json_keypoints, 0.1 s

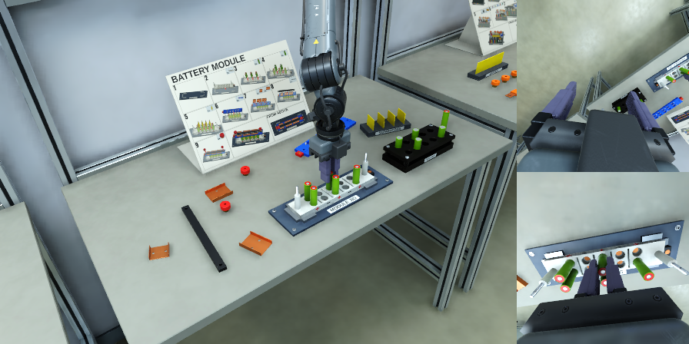R 328 -469 69, 0 1 -100, -78 62 1, 17. L 319 -39 348, 0 0 -100, 0 -100 0, 94. Base. Camera 1215 -317 747, -75 -30 -59, -31 95 -8
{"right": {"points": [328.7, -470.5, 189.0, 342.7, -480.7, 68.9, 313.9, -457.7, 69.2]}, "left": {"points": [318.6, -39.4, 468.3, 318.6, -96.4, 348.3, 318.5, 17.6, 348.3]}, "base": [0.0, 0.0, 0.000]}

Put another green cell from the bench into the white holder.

{"right": {"points": [328.6, -470.3, 188.0, 347.0, -484.1, 67.8, 309.6, -454.2, 68.2]}, "left": {"points": [318.5, -39.3, 468.3, 318.5, -96.3, 348.3, 318.4, 17.7, 348.3]}}
